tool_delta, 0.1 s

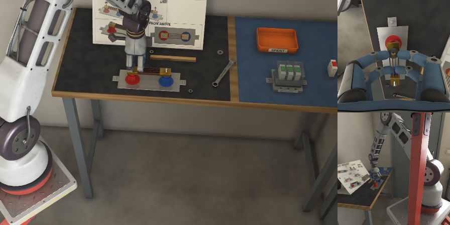R -77 1169 1127, 0 100 0, 8 0 100, 15, tips 18 -16 131, 18 15 130, -18 10 128, -18 -10 128. Base. Camera 2095, 2 78 62, 100 -3 0

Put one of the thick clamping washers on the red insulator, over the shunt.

R499500502500500500485t500504498i500494497m500500500r500500500 B500500500
